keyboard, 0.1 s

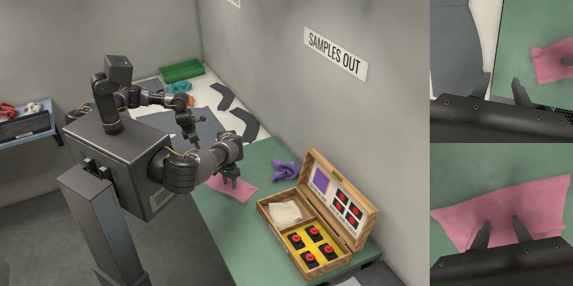R -54 1362 1407, 0 100 0, -75 0 66, 46. L -213 1229 1583, 16 97 20, 31 14 -94, 46. Base. Camera 1376, -6 61 79, 100 9 0

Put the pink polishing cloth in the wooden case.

R> x7
